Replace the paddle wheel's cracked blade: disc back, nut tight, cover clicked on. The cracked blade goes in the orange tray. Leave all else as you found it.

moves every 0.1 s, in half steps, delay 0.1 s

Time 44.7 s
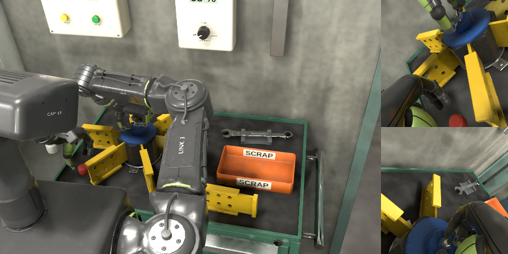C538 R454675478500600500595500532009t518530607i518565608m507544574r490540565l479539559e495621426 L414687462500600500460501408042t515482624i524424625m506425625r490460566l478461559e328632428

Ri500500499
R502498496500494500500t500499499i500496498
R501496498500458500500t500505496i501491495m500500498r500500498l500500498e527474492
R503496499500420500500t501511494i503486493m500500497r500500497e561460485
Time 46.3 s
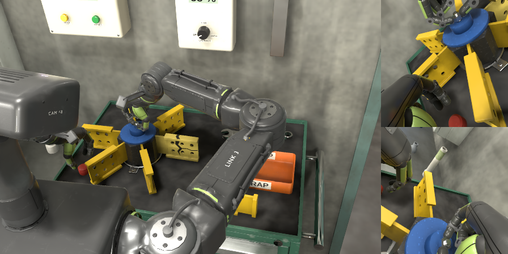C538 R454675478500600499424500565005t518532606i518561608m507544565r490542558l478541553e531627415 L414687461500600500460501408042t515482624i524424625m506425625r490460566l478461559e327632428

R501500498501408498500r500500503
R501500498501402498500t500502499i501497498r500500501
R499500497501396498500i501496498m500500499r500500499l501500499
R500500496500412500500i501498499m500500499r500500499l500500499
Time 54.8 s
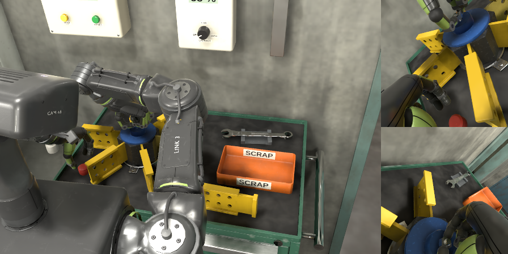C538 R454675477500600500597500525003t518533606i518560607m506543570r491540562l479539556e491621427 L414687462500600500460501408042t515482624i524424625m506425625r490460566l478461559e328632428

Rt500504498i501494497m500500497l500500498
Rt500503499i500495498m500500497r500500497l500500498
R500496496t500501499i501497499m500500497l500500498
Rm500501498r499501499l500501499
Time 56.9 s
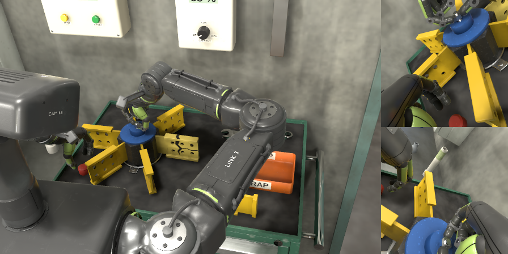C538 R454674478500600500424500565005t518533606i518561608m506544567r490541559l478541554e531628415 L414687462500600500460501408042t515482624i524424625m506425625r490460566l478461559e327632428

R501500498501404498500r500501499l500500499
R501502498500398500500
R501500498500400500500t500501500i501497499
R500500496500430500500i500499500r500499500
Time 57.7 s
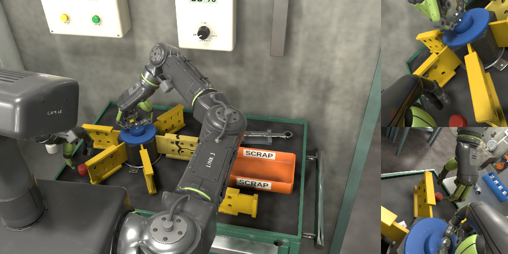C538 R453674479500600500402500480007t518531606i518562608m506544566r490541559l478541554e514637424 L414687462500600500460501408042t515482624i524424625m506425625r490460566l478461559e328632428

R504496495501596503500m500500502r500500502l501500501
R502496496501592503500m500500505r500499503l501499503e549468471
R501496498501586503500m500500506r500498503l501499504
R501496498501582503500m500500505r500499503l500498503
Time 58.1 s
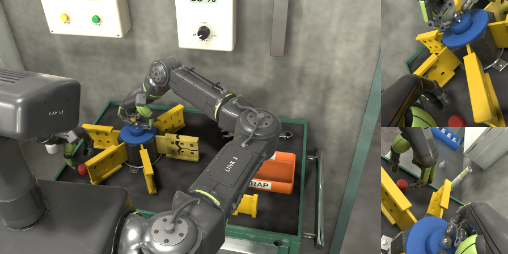C538 R454675478500600500412500548012t518528606i517566608m506544568r490541561l479540555e529633416 L414687461500600500460501408042t515482624i524424625m506425625r490460566l478461559e327631428

R500498496499584502500m500500503l500500502
R500496496499586502500m500500502r500500502l500500502
R500496496499590502500r500500502
R500498496499600502500m500500501
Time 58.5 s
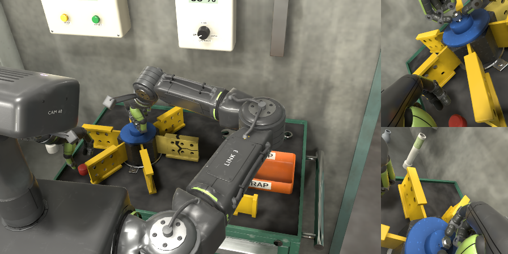C538 R455675478500600500457500590012t517528606i517566608m506544573r490540564l478539559e530625415 L414687462500600500460500408042t515482624i524424625m506425625r490460566l478461559e328631428

R499498497500606500500i500500499
R499498497500608500500
R500498496500608500500e408486532
R500498496499608502500
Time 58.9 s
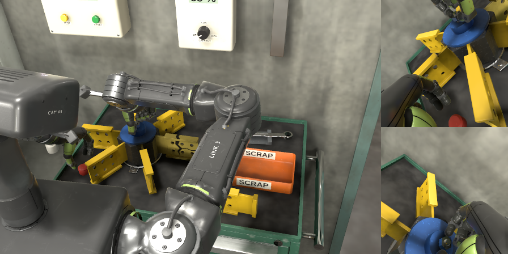C538 R454674478500600500531500595012t517528606i517566608m506543574r490540566l479539560e517622421 L414687462500600500460501408042t515482624i524424625m506425625r490460566l478461559e328631428

R501498494499608502500e398492524
R501500494497608501500e399496517
R500498496498588499500t500505500i501495500
R500500496500550500500
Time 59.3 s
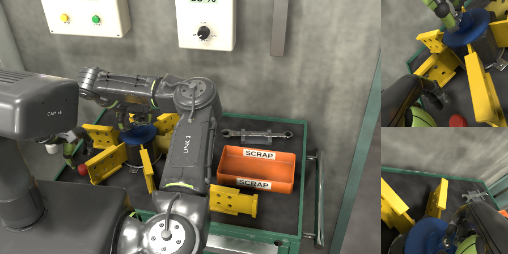C538 R454674478500600500590500544012t517528606i517566607m506544574r490540566l479539560e497620426 L414687462500600501460501408042t515482624i524424625m506425625r490460566l478461559e328632428

R502498496500518500500i500495500
R504498495500500500500i500501500
R502498496500470500500t500501498i500496498m500500499l500500499e518480495
R503498499500430500500t501508495i502490494m500500497r500501498l500500497e549460487
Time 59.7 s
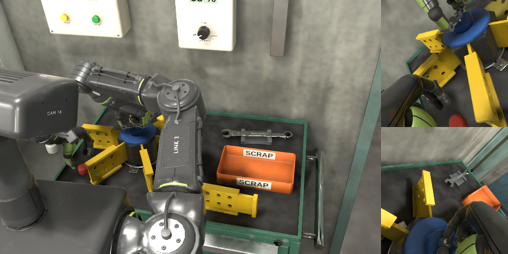C538 R454674477500600500597500523006t518532606i518563608m506544574r490540566l479539560e491621427 L414687462500600500460501408042t515482624i524424625m506425625r490460566l478461559e328632428

R504496500500402500500t501513493i503484492r500500497l501500497
R503496497500394500500t501511495i502487494m500500497
R503494499500394500500i502488495m500500497r500500497l501501498
R501494498501394498500t501509496i502490496m500500497r500500497l501501498
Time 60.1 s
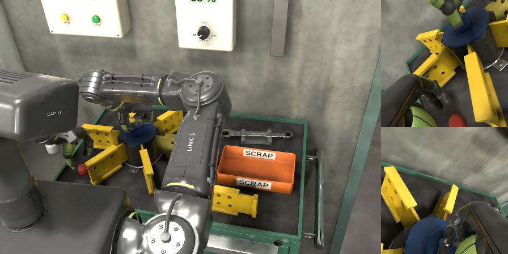C538 R455675478500600500565500576003t518534605i518560607m506543571r490540563l479539557e506616423 L414687461500600500460501408042t515482624i524424625m506425625r490460566l478461559e328632428

R501496498503394499500t501507497i502492496m500500497l500500498
R501496498500394500500t500505498i501494497m500500497r500500497l500500498e579524469
R501496498500398500500t500503499i500495498m500500497l500500498
R501498498500408500500t500502499i500496498m500500497r500501497l500501498
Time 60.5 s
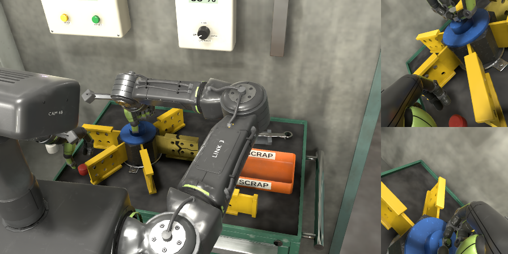C538 R455675478501600500491500600004t518534606i519561608m506544567r491540560l479540554e524619417 L414687462500600500460501408042t515482624i524424625m506425625r490460566l478461559e327632428

R501498498500416500500t500500499i500497499m500501498r499501499
R501498498500420500500i500498499m500501501r499502500l500501500
R501498498500420500500m500500503r499501502l500500502
R500498500500416500500e481562518
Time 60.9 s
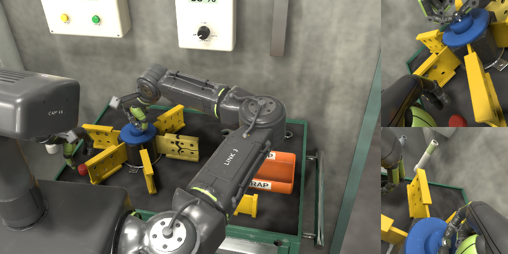C538 R454674478501600500433501574005t518533606i518561608m506544564r490541558l479541552e531626414 L414687462500600500460501408042t515482624i524424625m506425625r490460566l478461559e327632428

R500500500500408500500t500502499i501496498r500500501e456574531
R501502498500404500500i501495498m500500499r500500499l500500499
R500502496501398498500t500503499r500501498
R500500496501402498500t500502500i500496499r500501499
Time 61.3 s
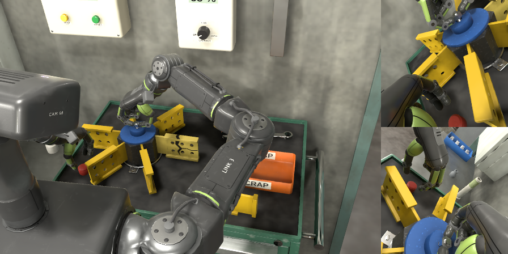C538 R454674479500600500401500517005t518533606i518561608m506544567r490541559l478541554e524638420 L414687461500600500460500408042t515482624i524424625m506425625r490460566l478461559e327632428

R502500496500436500500t500501500i500499500m500500501r500500501l500500501
R502500496500474500500t500499500i500502500
R503500497501492498500t500496501i500504500
Rt500496500i500504500
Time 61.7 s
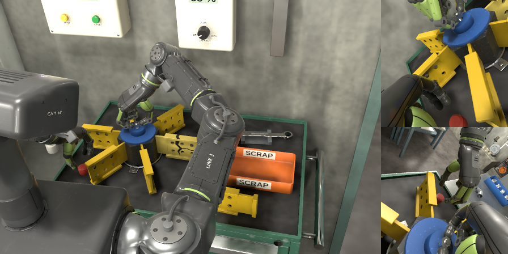C538 R453674479499600500405499469006t518532606i518562608m506544567r490542559l478541554e510638425 L414687462500600500460501408042t515482624i524424625m506425625r490460566l478461559e328632428

hold
Rm500500503r500500502l501499502
R502498496m500500505r500499504l501498503
Rm500500505r500499505l501499504
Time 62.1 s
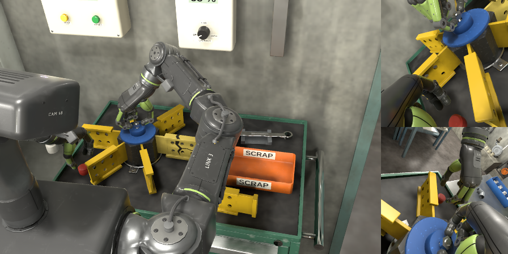C538 R454674479500600500405500468012t518528606i518565608m506544568r490542560l478540555e509638425 L414687462500600500460501408042t515482624i524424625m506425625r490460566l478461559e328632428

R503496497m500500504r500499503l501499502
Rr500500502l500500502
R503494497500528500500
R503496497500568500500r500500501e573502473
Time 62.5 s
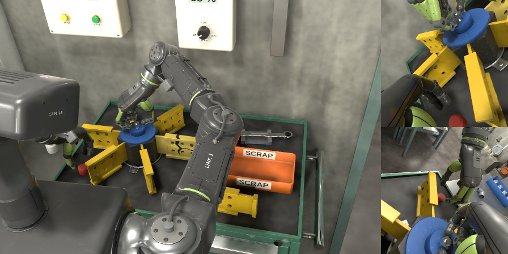C538 R454674479500600500405500468012t518528606i518566608m506544573r490540565l479539558e510638425 L414687462500600500460501408042t515482624i524424625m506425625r490460566l478461559e327632428

R505496498502592501500t499500501
R506496496502598501500
R502496494501596503500
R500496496501590503500
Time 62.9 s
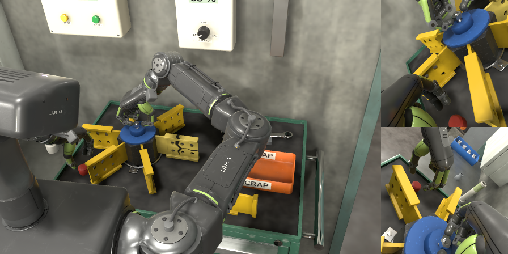C538 R455674479501600500404501527012t517528607i518566608m506544574r490540566l478539559e525637419 L414687461500600500460501408042t515482624i524424625m506425625r490460566l478461559e328632428

R499496497501586503500i499500500
R499496497501586503500
R500496496501586503500
R500498496499590502500m500500501
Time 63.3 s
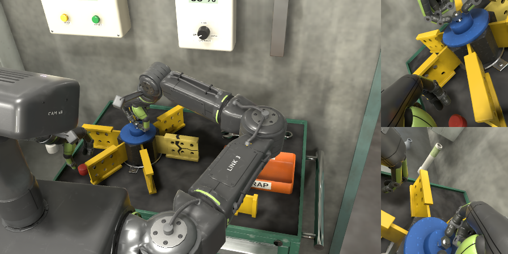C538 R455674478501600500440500580012t517528607i517566608m506544574r490540566l478539559e531631415 L414687462500600500460501408042t515482624i524424625m506425625r490460566l478461559e327632428

R500498496499598502500
R499498497499604502500
R499496497501602503500
R502498496500574500500
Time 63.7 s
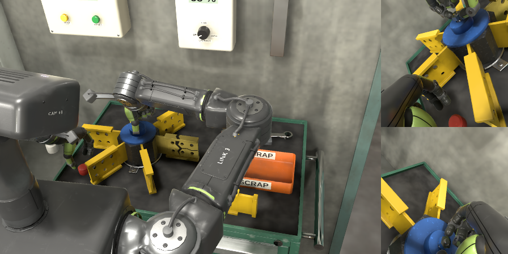C538 R455674478500600500506500600012t517528607i517566608m507544574r490540566l478539559e523627419 L414687461500600500460501408042t515482624i524424625m506425625r490460566l478461559e328632428

R502498496501534498500
hold
Rt500502500i500497500
Rt501505500i501495500
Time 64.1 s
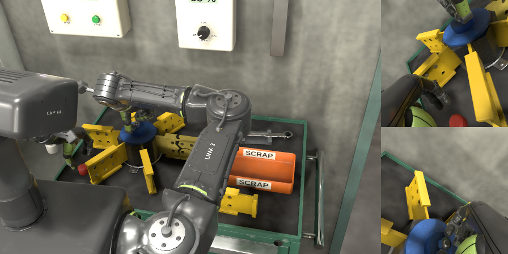C538 R454674478500600501539499592012t517528607i517566608m507544574r490540566l478539559e515626423 L414687462500600500460501408042t515482624i524424625m506425625r490460566l478461559e328632428

Ri501494500
Ri501494500
Rt500499499i500499499
Rt500500498i501497497m500500499
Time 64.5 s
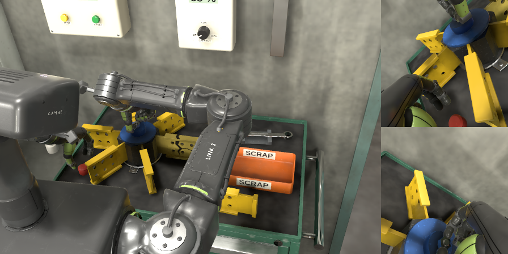C538 R455674478501600501539499592005t518532607i518561609m507544574r490540566l478539559e515626423 L414687462500600500460501408042t515482624i524424625m506425625r490460566l478461559e328632428

Rt500504497i501494496m500500497r500500497l501500497
R502498496t500506497i501492496
R502498496500498500500m500500497r500500497
R502498496500470500500t501506498i502491497m500500497r500500497l501501498e524500491
R501498498500428500500m500500497l501501498
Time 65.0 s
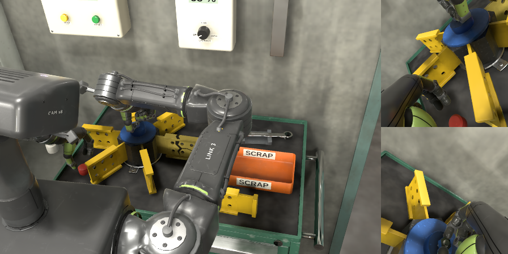C538 R455674478500600500538499592005t518532606i518561608m507544571r490540563l479539556e515626423 L414687462500600500460501408042t515482624i524424625m506425625r490460566l478461559e327632428

R503498499500404500500m500500497r500500497l500500498
R501500498500398500500i501491495m500500497l500500498e561522470
R501500498501402498500t500506497m500500497r500501497l500500498
R501500498501410498500e529510482
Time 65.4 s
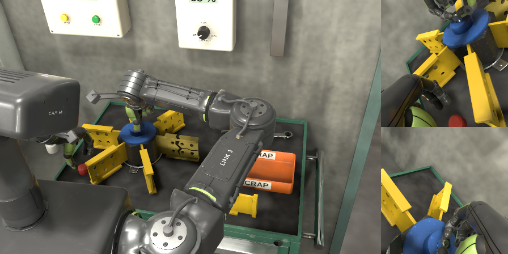C538 R455674478500600500477500597005t518532606i519560608m507544567r490540560l479540554e527629417 L414687462500600500460501408042t515482624i524424625m506425625r490460566l478461559e328632428

R503500499500414500500m500500497r500501498l500501498
R503500499500414500500
R503500499500414500500
R501500498501410498500m500501499r499501499l500501499
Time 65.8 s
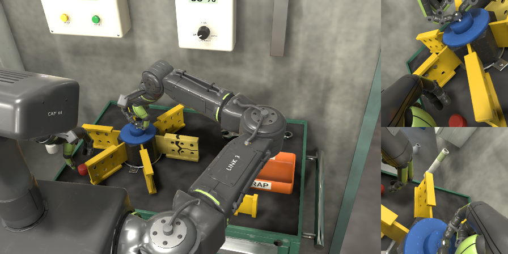C538 R454674478500600500422500563005t518532606i518560608m507544564r490541557l478541552e531632415 L414687461500600500460501408042t515482624i524424625m506425625r490460566l478461559e327632428

R501500498501408498500
R501496498500434500500
R502492496500472500500
R503486497
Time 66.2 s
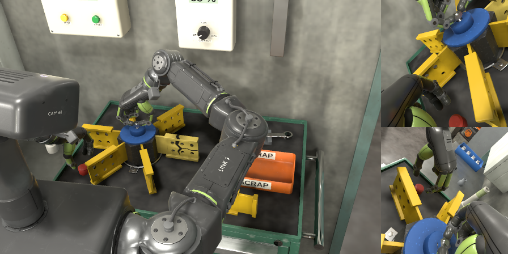C538 R454673479500600500400500508005t518532606i518560608m507545563r490542556l478542551e521638421 L414687462500600500460501408042t515482624i524424625m506425625r490460566l478461559e328632428

R503482497
R503476497
R502472496
R502472496
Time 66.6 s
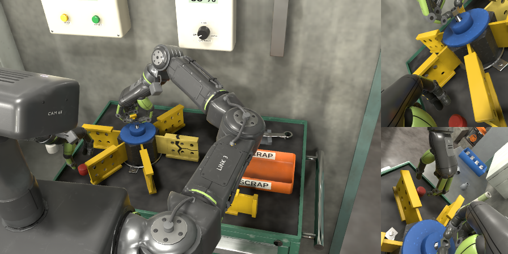C538 R454670479500600500400500506005t518532606i518560608m507545563r490542556l478542551e521636421 L414687461500600500460501408042t515482624i524424625m506425625r490460566l478461559e328632428

R501474498
R501482498
hold
hold
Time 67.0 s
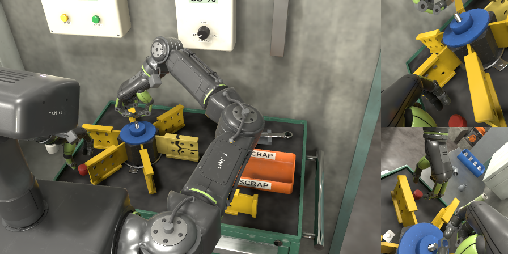C538 R454665479500600500400500506005t518532606i518560608m507545563r490542556l478542551e520634421 L414687462500600500460501408042t515482624i524424625m506425625r490460566l478461559e328632428

R513498499500504500500
R530500502500510500500
R554500506502518501500
R576502511502526501500
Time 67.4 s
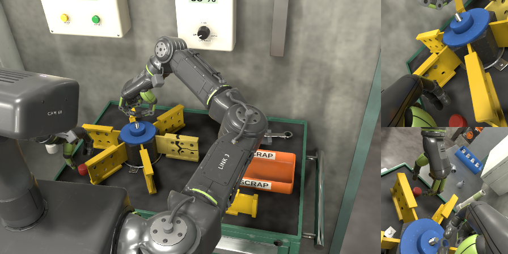C538 R458666479500600500401500511005t518532606i518560608m507545563r490542556l478542551e522634420 L414687462500600500460501408042t515482624i524424625m506425625r490460566l478461559e328632428

R594502515499534502500
R600502515499536502500 L502496496
R604504517500538500500e550496465 L501486498e502500501
R599510517501536498500 L501470498e500488500
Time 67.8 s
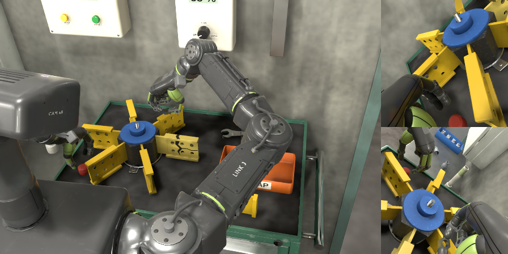C538 R478667483499600500406499535005t518532606i518560608m507545563r490542556l478542551e533636414 L414687461500600500460501408042t515482624i524424625m506425625r490460566l478461559e327632428

R586534513501532498500 L499448497e505472498
R566564509500524500500 L503426499t500507500i500494500m500493500
R540588504500514500500 L514414502500504500500t500510500i500490500m500490500
R514596502 L531412509500508500500
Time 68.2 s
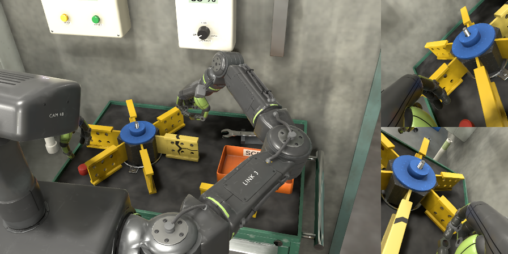C538 R495677486500600500416500554005t518532606i518560608m507545563r490542556l478542551e542639407 L415674462500600501460501408049t515485624i524421625m506421625r490460566l478461559e327627427

R503594499e499538497 L550436520499512502500
R500580500 L565462526500516500500
R500556500 L574482530500520500500
R497536497 L579494530500520500500e565490537
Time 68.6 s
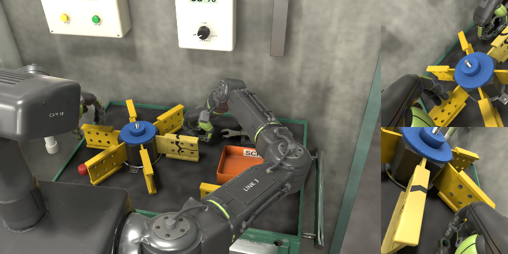C538 R496696486500600500416500555005t518532606i518560608m507545563r490542556l478542551e542647405 L426662467500600500451500413062t515492624i524415625m506415625r490460566l478461559e336620432

R497520497 L579496530501520498500
R500516496t499505498i501493497r500501500 L577496529503520499500
R499510497t500502499i501498499 L573498527501520498500
R499498497t500499500i500501500r500499500 L567498527501518498500
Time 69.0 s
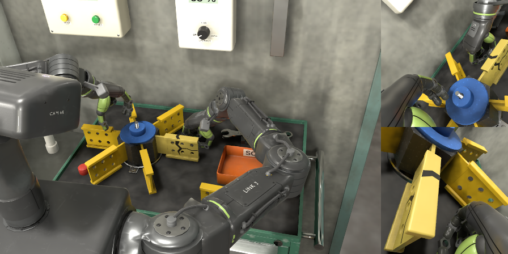C538 R496701486500600500416500555005t518532606i518560608m507545563r490543556l478542551e542650405 L444662474500600500438500421062t515492624i524415625m506415625r490460566l478461559e350619440

R499484497t501496500i500503500r500499500 L550498521503512499500
R499468497t500499500i499500500 L530498511503508499500
R496444498t500498500i499502500 L512498503
R495422496t499490500i499512499m500499505r500498502l500499501 L501498498
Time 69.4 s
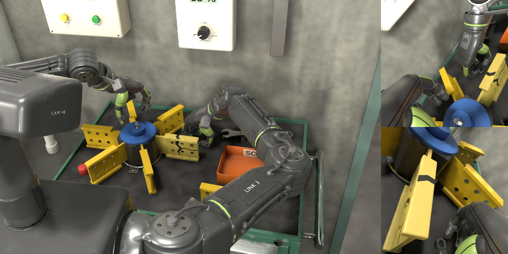C538 R496697486500600500416500555008t518530606i518562608m507545563r490542556l478542551e542649405 L454662478500600501431500427062t515492624i524415625m506415625r490460566l478461559e361620443

R497404497t497483507i497522508m500499506r500499506l501498505 L496498498500500500500
R496394498t497486508m500500506r500499506l500499504e496448509
R496396498t497489507m500500506l501499506 L499498497e500500500
R497408497t497494503m500500505r500500502 Le500496500
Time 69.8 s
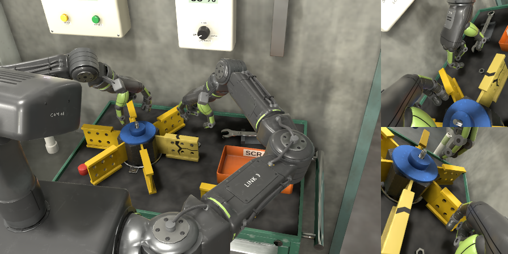C538 R495677486500600500416500555034t516514613i515583616m507544569r490540562l478540555e543641406 L454663478500600500431500427062t515492624i524415625m506415625r490460566l478461559e361621443

R498432499r500500502l501499504
R498460499t500499500r500500502l500500502
R499480497t501500500r500500502l500500501
R499492497m500500501r500500502
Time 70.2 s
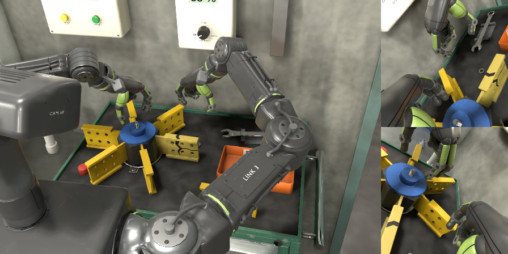C538 R495664487500600500416500555039t514510615i515584616m507544574r490540565l479539559e541633407 L454662478500600501431500427062t515492624i524415625m506415625r490460566l478461559e361620443

Rt501500500
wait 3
R496498498 L496498498
R494500498 L494498498
L494498498
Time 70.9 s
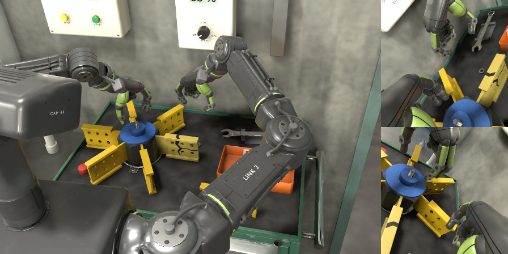C538 R495664487500600500416500555039t515510615i515584616m507544574r490540566l479539559e541633407 L454662478500600501431500427062t515492624i524415625m506415625r490460566l478461559e361620443

hold
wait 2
Rt500499501i500501501
Rt501495504i502507505m499501511
Rt503488508i504514508m498514535
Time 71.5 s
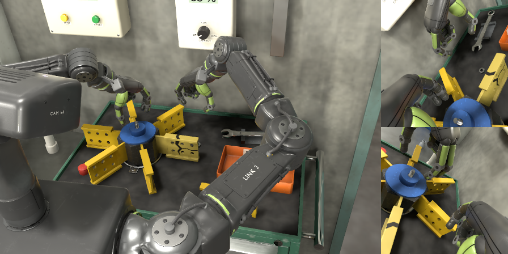C538 R495665486500600500416500555041t515509616i515585617m507544575r490540566l479539559e541633407 L453662478500600501431500427062t515492624i524415625m506415625r490460566l478461559e361620443

Rt500483507i505515507m499537547
Rt498486503i506510503m501557536
Rt499491500i505504500m502547514
Rt500496499i504503499m501527501
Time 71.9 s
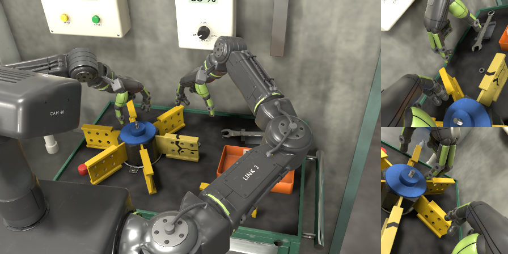C538 R495665486500600500416500555091t515491624i521603625m506590626r490540566l479539559e541633407 L453662478500600501431500427062t515492624i524415625m506415625r490460566l478461559e361620443

Ri502504499
hold
hold
hold
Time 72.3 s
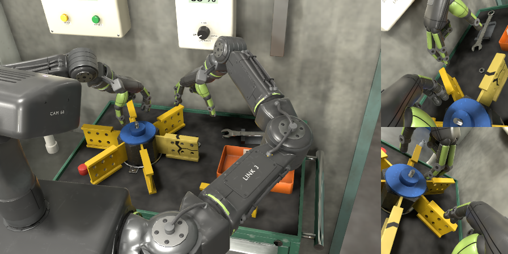C538 R495665486500600500416500555096t515488623i524606624m506606625r490540566l479539559e541633407 L453662478500600501431500427062t515492624i524415625m506415625r490460566l478461559e361620443

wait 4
L499506497
L499516497
L498532499
L498540499498500499500
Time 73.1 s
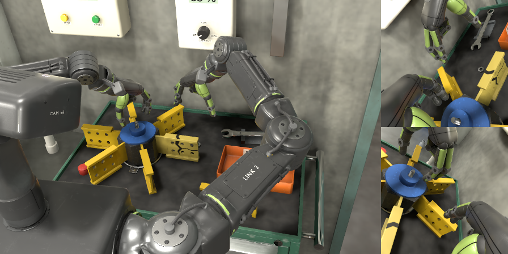C538 R495665486500600500416500555096t515488623i524606624m506606625r490540566l479539559e541633407 L453665478500600501431500427062t515492624i524415625m506415625r490460566l478461559e361621443

L497538497
L497530497
L499522497
L499516497
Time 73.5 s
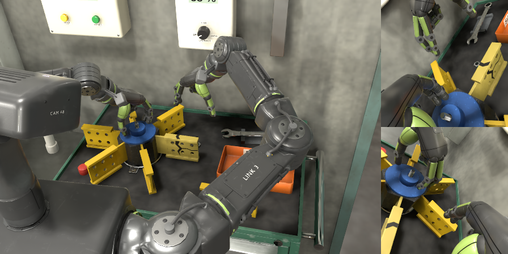C538 R495665487500600500416500555096t515488623i524606624m506606625r490540566l479539559e541633407 L453673478500600500431500427062t515492624i524415625m506415625r490460566l478461559e360625444

L498508499
hold
hold
Lt500493500i500506500m500505500
hold
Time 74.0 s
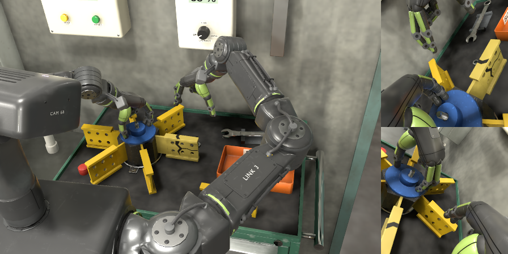C538 R495665486500600500416500555096t515488623i524606624m506606625r490540566l479539559e541633407 L453675478500600500431500427062t515492624i524415625m506415625r490460566l478461559e360627444

Li500506500m500505500
Lt500496500i500505500m500505500
Lt500496500m500505500
Li500504500m500505500
